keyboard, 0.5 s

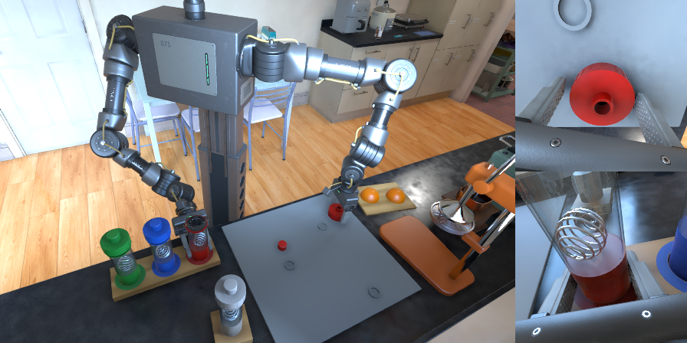R -141 793 545, 41 34 -85, -90 0 -44, 56. L 341 808 741, 0 100 0, -21 -1 98, 82. Base. Camera 835, 3 65 76, 100 -5 0

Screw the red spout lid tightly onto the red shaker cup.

R> x10 L> f1 w1 x19
